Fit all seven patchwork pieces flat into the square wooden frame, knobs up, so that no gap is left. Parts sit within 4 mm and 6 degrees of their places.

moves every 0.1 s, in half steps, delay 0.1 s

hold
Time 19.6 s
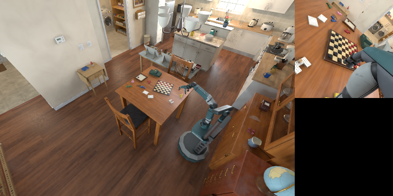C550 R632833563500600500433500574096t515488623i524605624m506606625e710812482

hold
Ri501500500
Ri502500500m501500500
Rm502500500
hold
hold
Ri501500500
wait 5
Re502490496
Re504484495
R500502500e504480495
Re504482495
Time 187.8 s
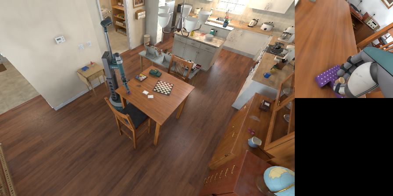C550 R423879605500600500540500408013t515533624i523563625m507560625e384762685

Rt500504500i500497500m500495500
Rt500502500i500497500m500499500
R500498500t500498500i500496500m500501500
R501494502t500502499i500501500m500499499
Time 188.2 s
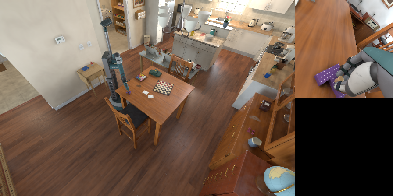C550 R423879605500600500540500408007t515536625i524560625m507556625e384762685

R503486505500498500500t500507498i500500499m500496499
R512474523500496500500t500506499i500501500m500497500
R525466546500492500500i500499500
R539466572498486501500t500502500
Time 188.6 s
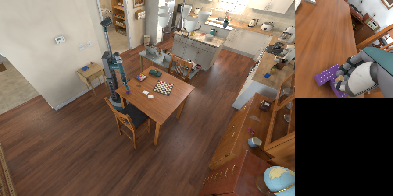C550 R424877607500600500541500409004t516538624i524560625m507555625e384760687

R550470589499482503500i499496499m500498499
R555476598501480502500t500503499
R557482601501480502500t500504499m499497499
R558484603501478502500t500505498
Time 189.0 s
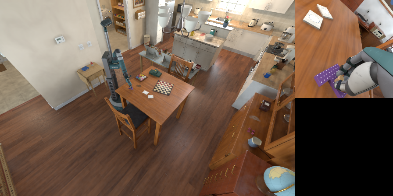C550 R433870624499600499551500414004t515538624i524560625m507554625e386751696

R558486603499476503500
R558488603498476501500m500499499
R558490603500476500500i500496499
R560490604501476502500
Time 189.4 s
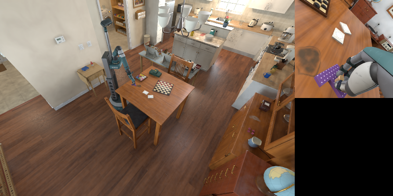C550 R444867644498600498565499424003t515538624i524560625m506553625e390745707

R560490604501474502500
R560492604500474500500
R560494604500474500500
R561496606500474500500
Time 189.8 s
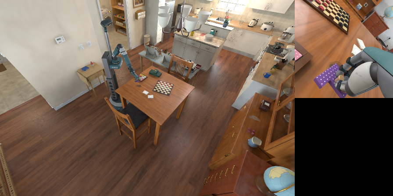C550 R456865665498600497578500437002t515539624i524559625m506553624e394741716

R561496606500472500500
R558498605500472500500
R557502604500474500500
R551508595500476500500
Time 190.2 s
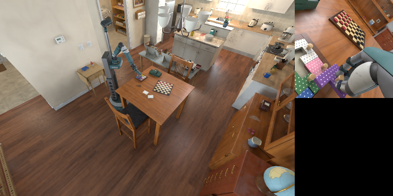C550 R467865685498600496588500453002t515539624i524559625m506553624e398740724

R546512582500478500500t502504499
R533512559500484500500
R523508540500490500500
R511504521t501502500i499497499m500500501
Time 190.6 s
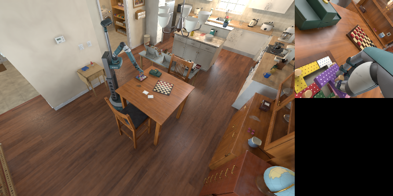C550 R476867701498600494594500467002t515539624i524559625m506553624e403741730

hold
hold
Rt501503499
R500500500
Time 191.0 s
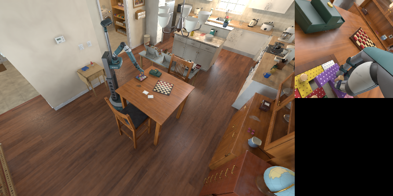C550 R478867704498600495595500469003t515538624i524559625m506553625e404742731

R497502499502506496500
R493504497505512492500
R493510497506512491500
R493518497505510492500
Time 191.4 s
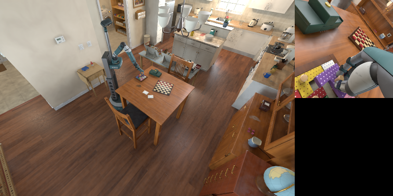C550 R477868704501600496594498465003t515538624i524559625m506553625e404742731

R496522498
R499524498
R500520500
R502514499
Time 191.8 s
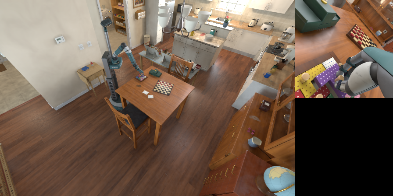C550 R476872704504600498592496461003t515538624i524559625m506553625e406744729

R500512500
R500512500
R500512500
R500514500
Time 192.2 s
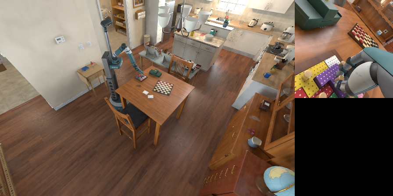C550 R477875704504600498592496461003t515538624i524559625m506553625e408746728

R500514500t501504499
R500510500m500500499
Rt501505499
hold
